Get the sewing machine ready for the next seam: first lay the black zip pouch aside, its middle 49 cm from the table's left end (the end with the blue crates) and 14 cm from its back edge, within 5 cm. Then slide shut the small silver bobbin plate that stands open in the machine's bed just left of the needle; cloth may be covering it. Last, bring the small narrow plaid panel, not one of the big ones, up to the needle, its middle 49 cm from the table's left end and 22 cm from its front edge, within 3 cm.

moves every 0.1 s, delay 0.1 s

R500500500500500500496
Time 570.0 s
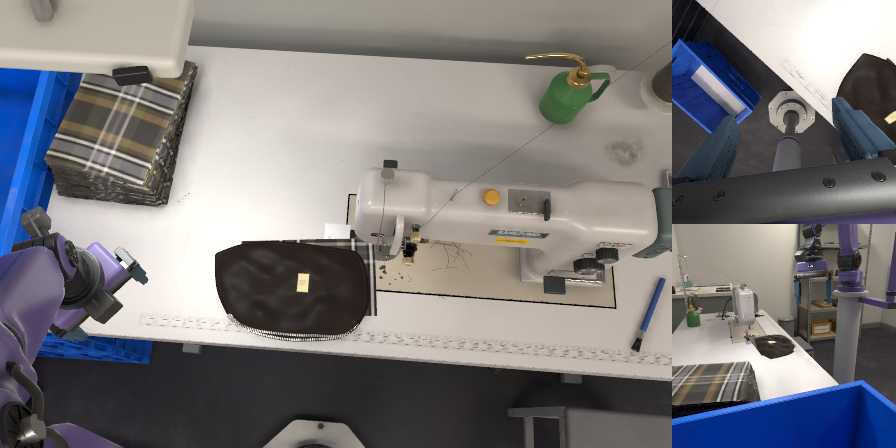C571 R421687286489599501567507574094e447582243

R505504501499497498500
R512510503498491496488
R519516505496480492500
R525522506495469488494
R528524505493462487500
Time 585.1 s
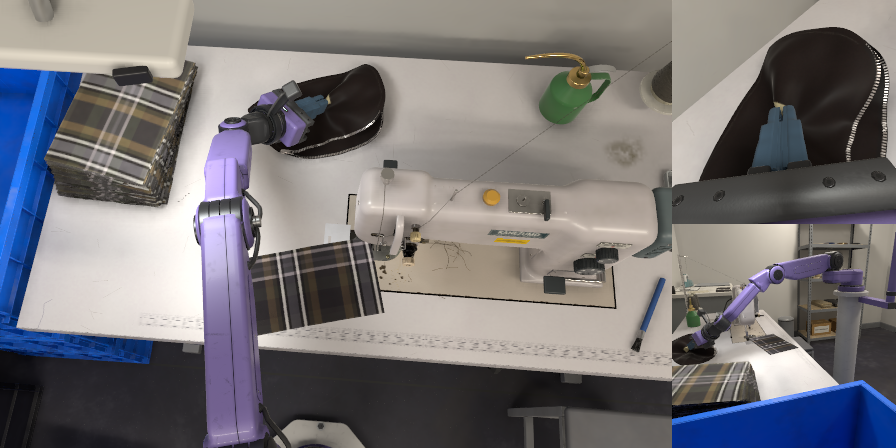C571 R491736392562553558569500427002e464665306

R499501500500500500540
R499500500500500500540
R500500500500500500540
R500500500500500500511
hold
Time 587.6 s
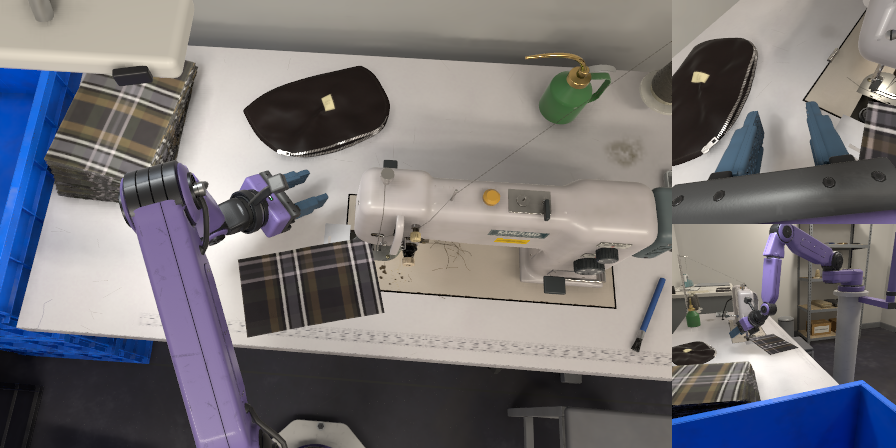C571 R488726345567556549559501419045e454629301

R500510450499504501500
R501516454499503500505
R502519463
R501516475
R501510487
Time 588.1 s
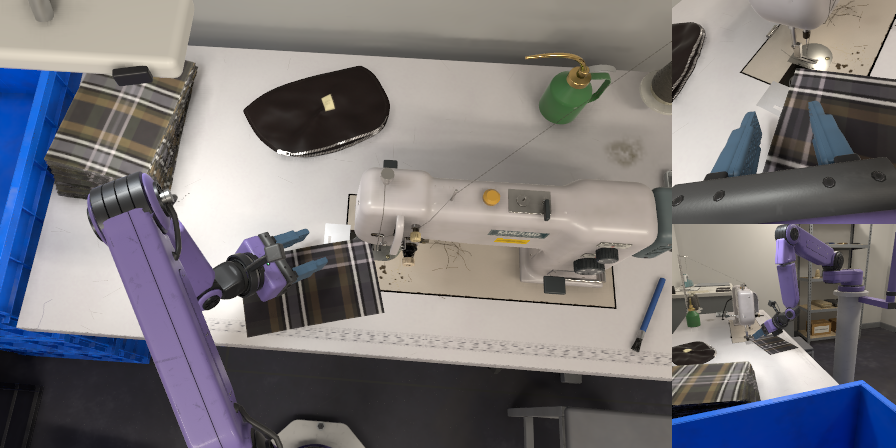C571 R488733317569557544553501415050e446633299

hold
R500501499
R500500500
hold
R500503500
R500508500
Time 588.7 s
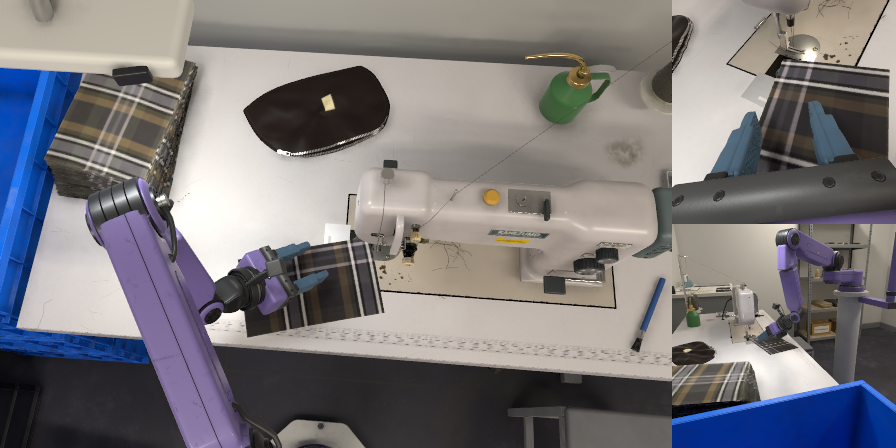C571 R488735313569557544553500415050e444636299

R499510500500501500500
R499510499
R500507498499502500500
R501503497499504500500
R501502495499506501500
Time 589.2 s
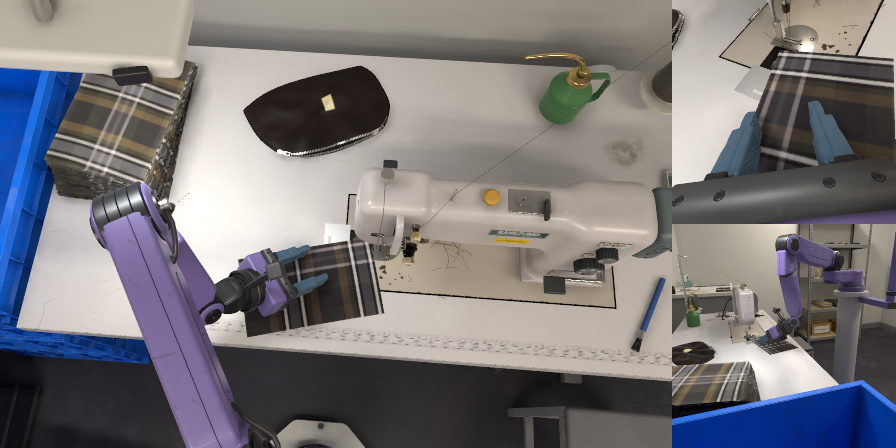C571 R488739313571557542551500414050e443640300

R501502494499507501500
R502502494500507501500
R502502494500507501500
R502502494499508500500
R502502494499508500500
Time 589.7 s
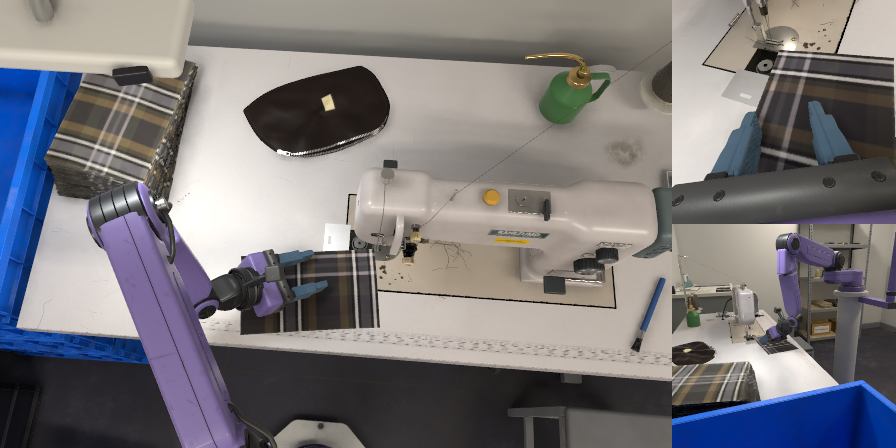C571 R489739310575558532539500408050e443640300

R502502494500507500500
R502502494500506500492
R502497498500504501500
R502489504501503501490
R505489513504505502500
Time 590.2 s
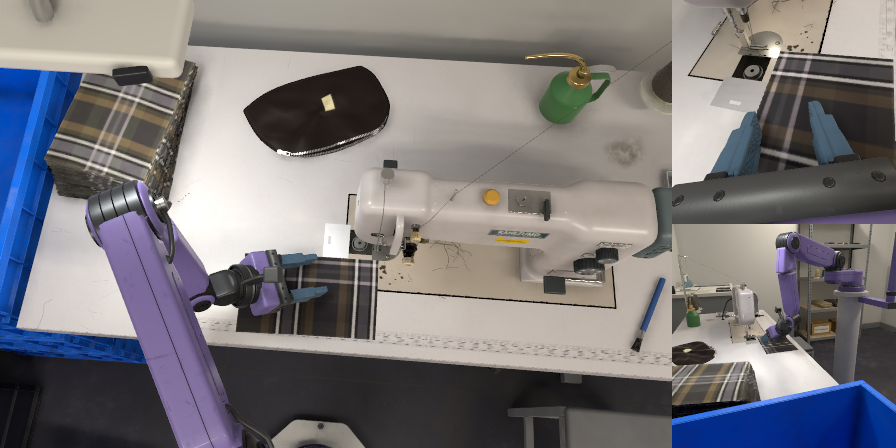C571 R490738308578557525530501404050e443639300

R508495523508508503500
R510500529511510504469
R509502529512510504460
R508502524510508503500
R506501517507506503500
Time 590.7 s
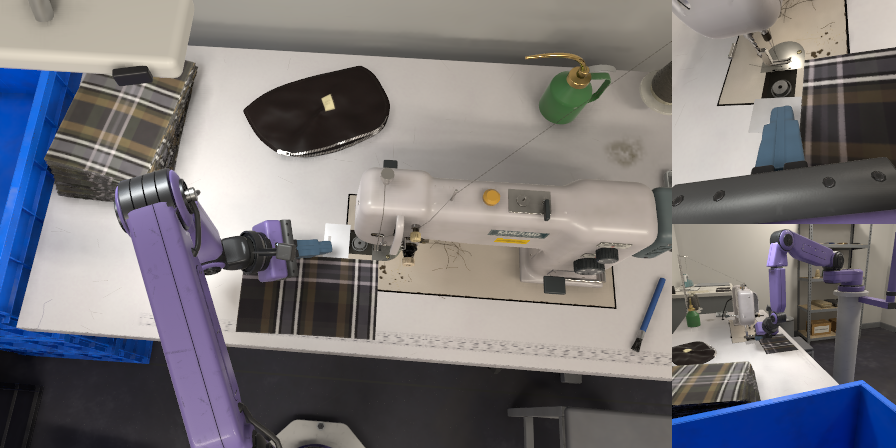C571 R494737321578558522513518403000e451636302

R503500510504503502500
R501500504
hold
R500500500
hold
R500502500
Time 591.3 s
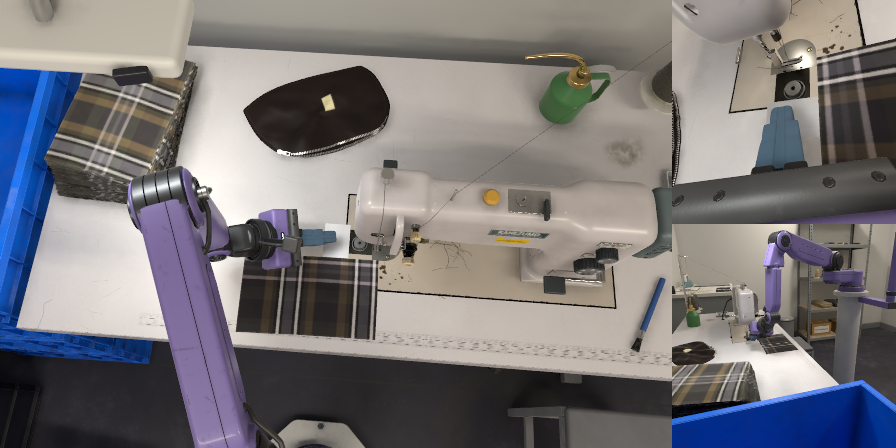C571 R496737325578559521509523403000e454636303

R500506500
R501508500
R501508500
R503505500
R506503499
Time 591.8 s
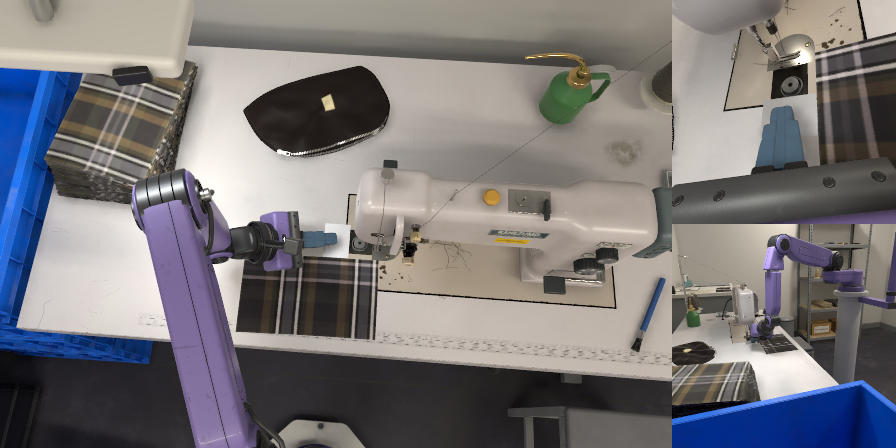C571 R496739325578558522509523403000e454639303

R510503499500501500500
R514503499
R516503498
R514503499
R515503499
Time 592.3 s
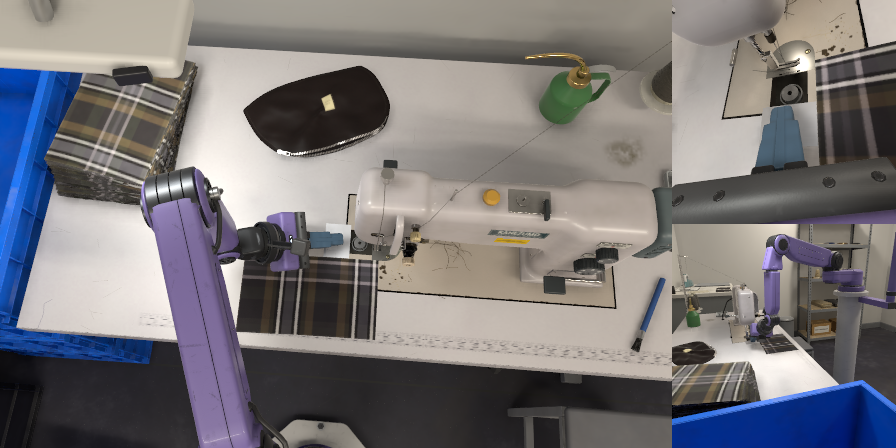C571 R499739325578559522509524403000e456639304

R516503499
R514503499
R514503499
R516503498
R517503498
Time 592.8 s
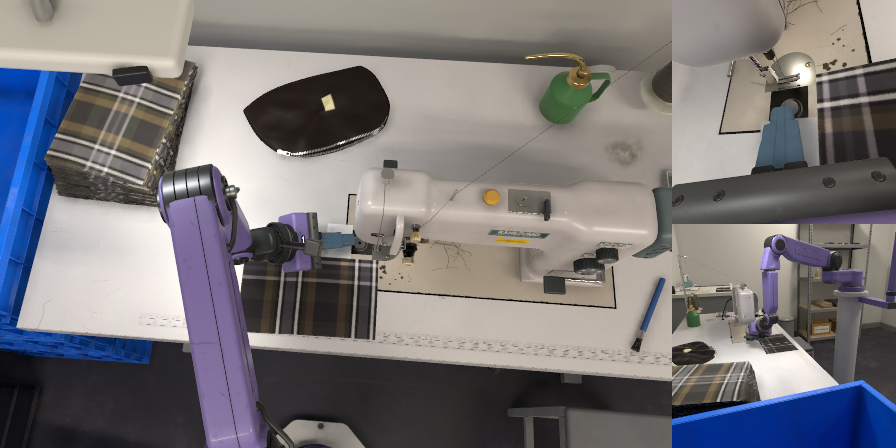C571 R504739324578559521509523403000e461639305

R517503499
R513502500
R507499500
R501494501
R493493501
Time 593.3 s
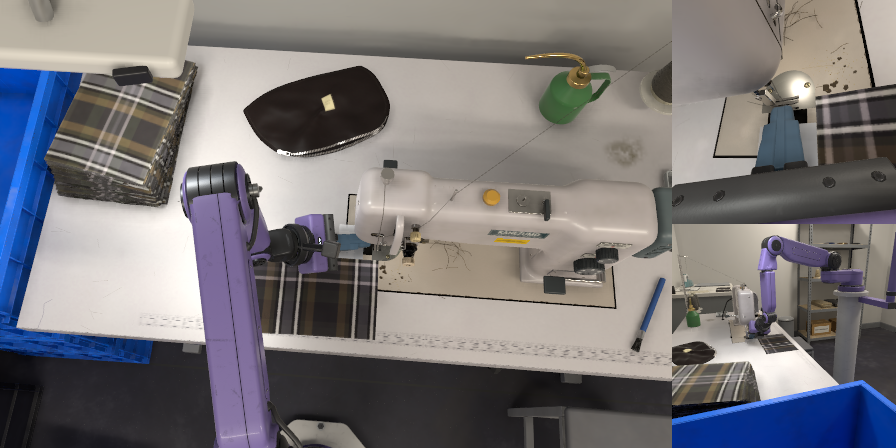C571 R511739324578558521508523403000e467639306

R485497501
R486503501
R493508501
R500507500
R504503500
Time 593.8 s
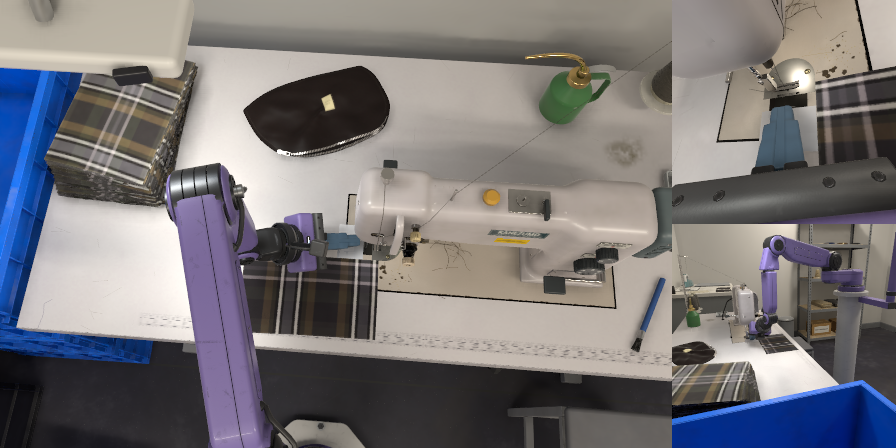C571 R506740324579558521508523403000e463639305

R507502500
R509502499
R509502499
R508502499
R505497499
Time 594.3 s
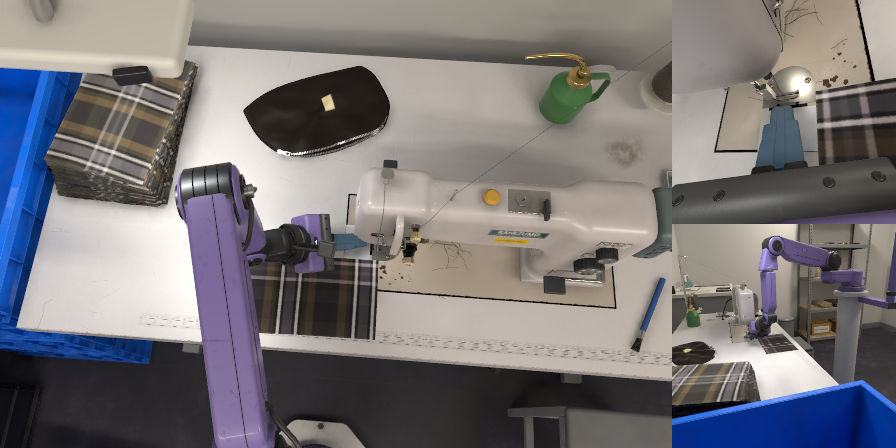C571 R509740324579558521509524403000e465639306

R501490498499499500516
R492489493497495499500
R481494486495491498533
R474497481493489497500
R472498479491488497540
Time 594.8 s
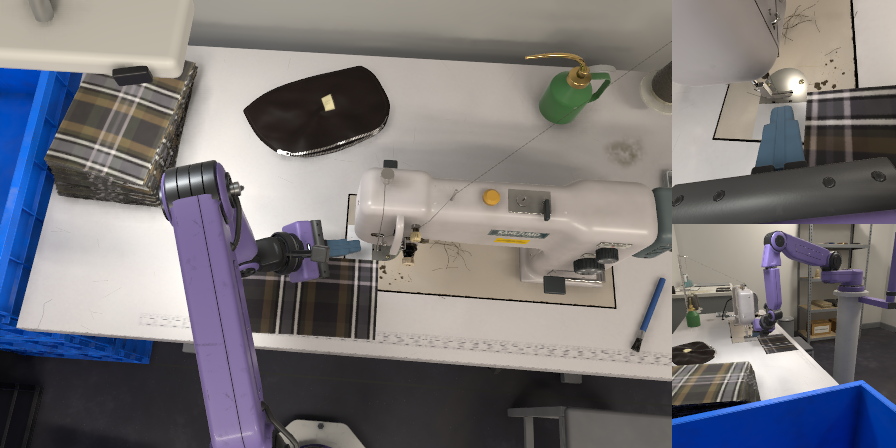C571 R505736319577558525518518403009e462636304

R472499479491487496524
R473500480492488496515
R478500483493490496500
R484500488495493497500
R491500494
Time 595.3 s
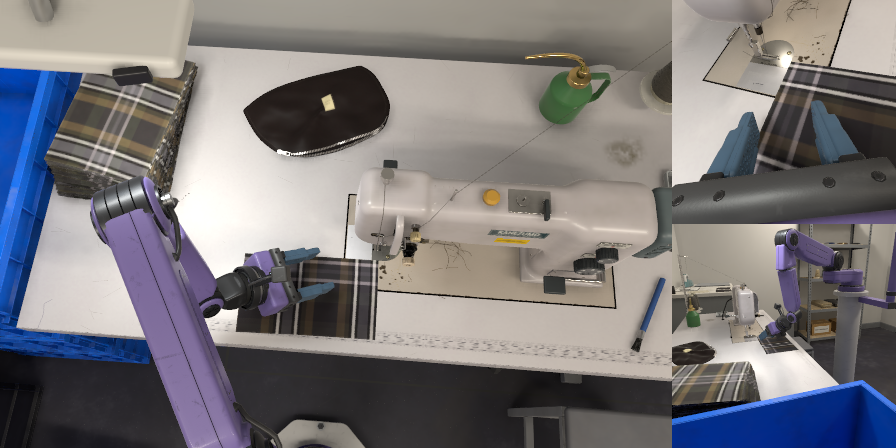C571 R491736309575557533539502408055e445636300

R497500498499499500500
hold
hold
R500504500
R500508500
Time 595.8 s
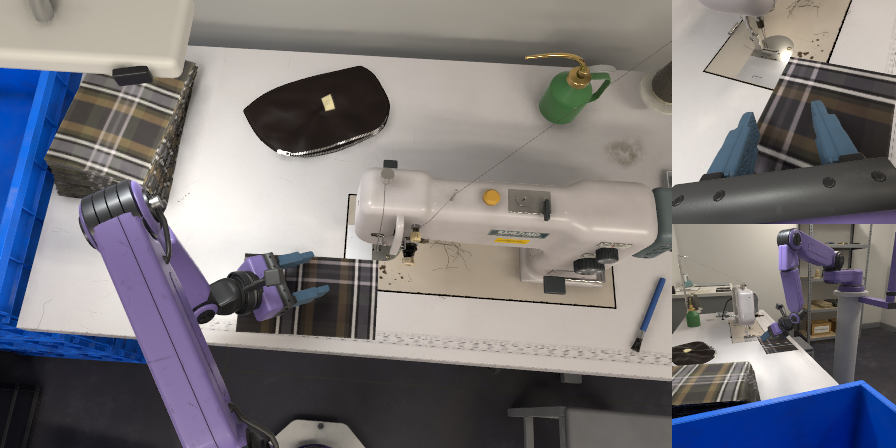C571 R489736308575557534541500409055e442636299

R500510499
R500509501
R499506509
R498502519
R496502527499501501500
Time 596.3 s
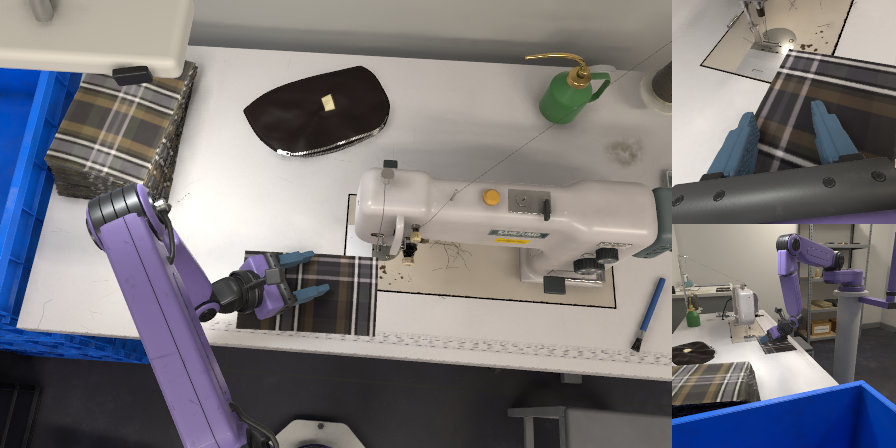C571 R489739310575557534541500409055e442640299

R496502532
R497502534
R499502534500500500500
R501502534
R502502534
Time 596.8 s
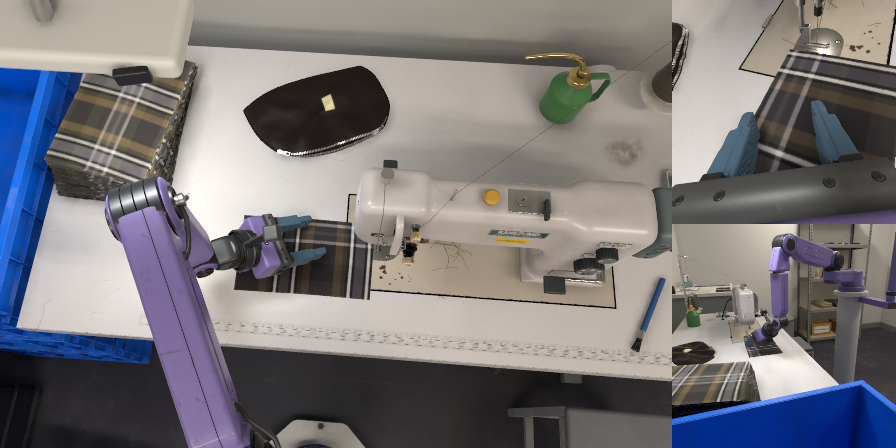C571 R488739328576557533540500408055e447640301

R502502530
R502502523
R501502513
hold
R500502501
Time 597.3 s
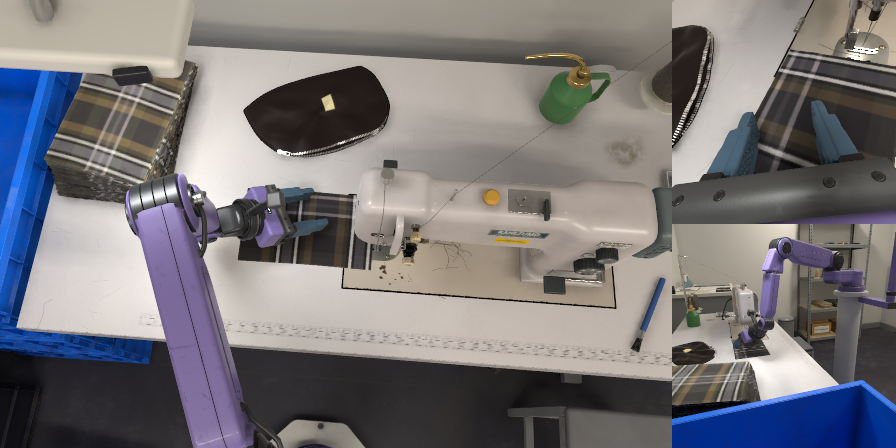C571 R489739340576557533540500408055e451642303

hold
R500501500500500501503
R499494500500500501503
R498485499500500500510
R493473496
R487465493500500500512
R480463488500499500500
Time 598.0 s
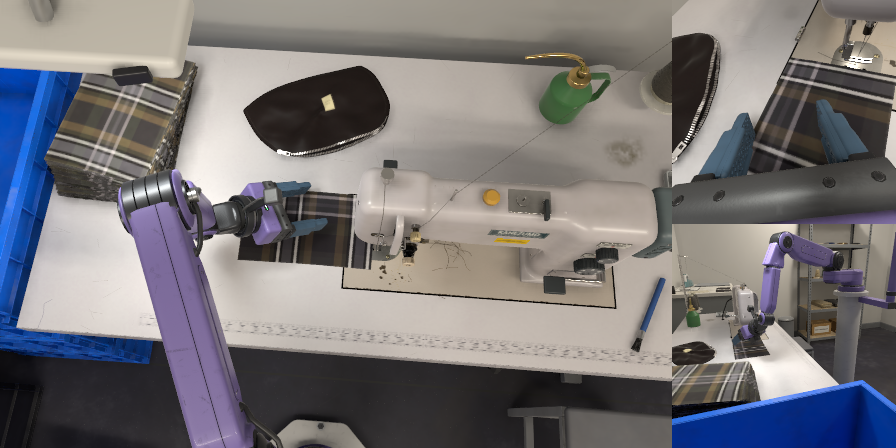C571 R487733339575557533540500408065e451636302

R474465484499498500512
R472467483
R474470484500499500505
R480477487
R487484491
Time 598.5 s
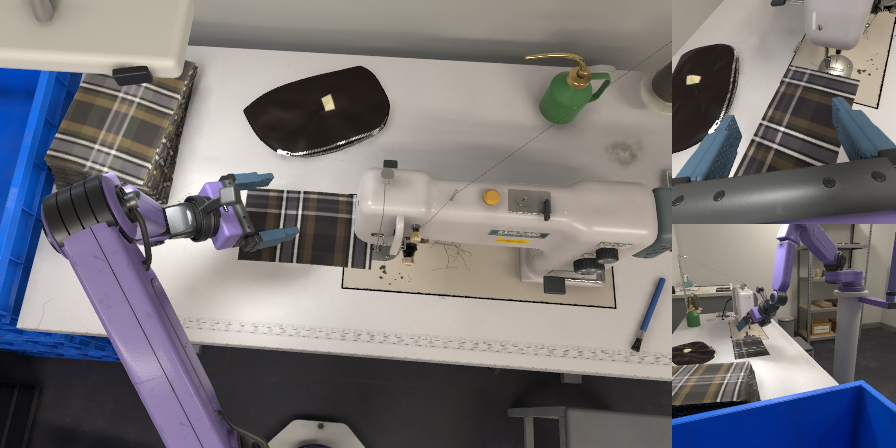C571 R474714331574558535542500409094e442617291

R493492496500500499500
hold
hold
hold
hold
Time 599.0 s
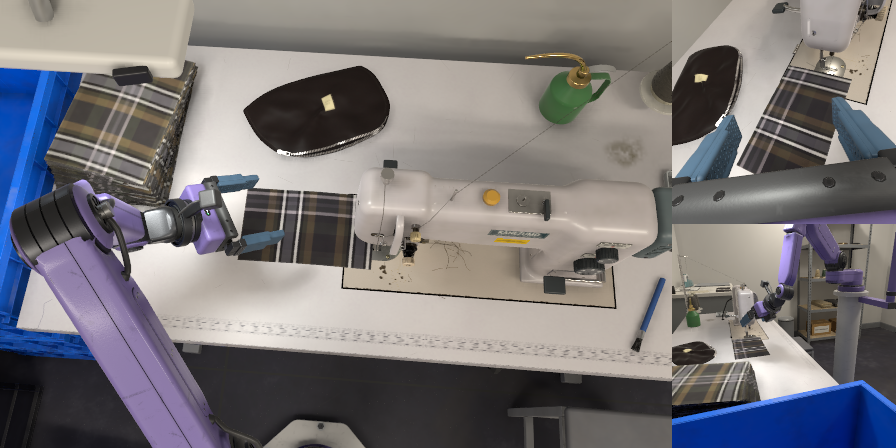C571 R470710329574557535543500410094e439614288

hold
hold
hold
hold
hold
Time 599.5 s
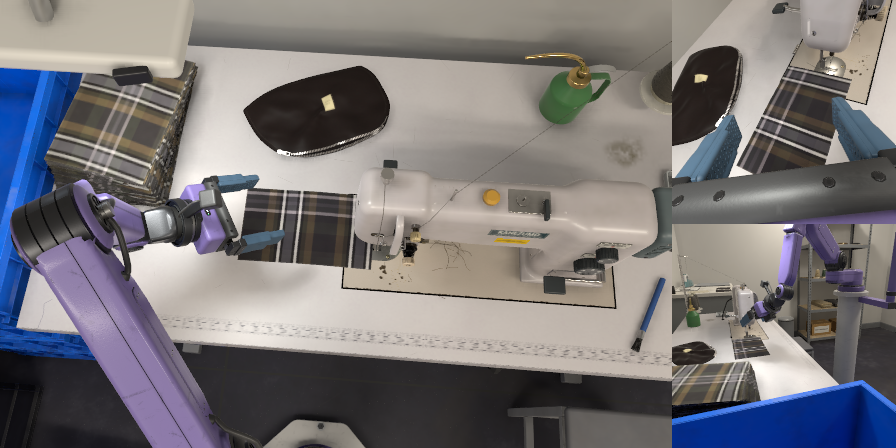C571 R470710329574557535543500410094e439614288

hold
hold
hold
hold
hold
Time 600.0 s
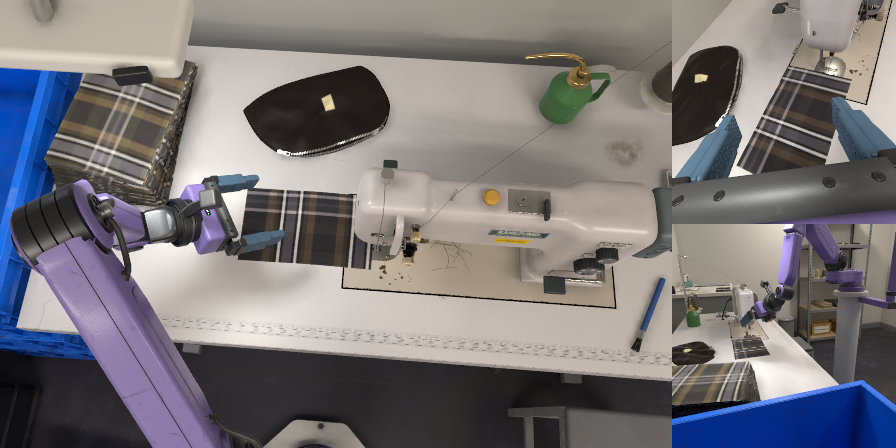C571 R470710329574557535543500410094e439614288

done
